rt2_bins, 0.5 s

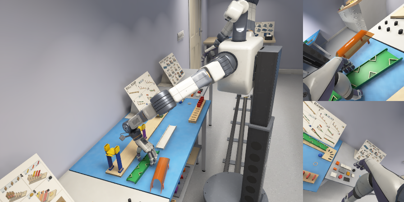R 409 -473 334, 0 0 -100, 100 0 0, 96, tips 15 -12 123, 21 106 124, 4 106 125, -13 107 122, -28 104 102. L 370 525 19, 0 12 -99, 100 8 1, 69, tips 15 -5 124, 21 -88 126, 4 -88 125, -12 -89 121, -28 -91 109. Base. Camera -291 1254 842, 56 -71 -42, -81 -58 -9

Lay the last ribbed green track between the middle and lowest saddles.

0 128 128 128 128 128 128 0 128 128 128 128 128 128 128 128 128 128 128 128 128 128 128 128 128 127 128 128 128 112 128 121 128 128 134 128 128 135 128 128 135 128 128 135 129 128 128 128
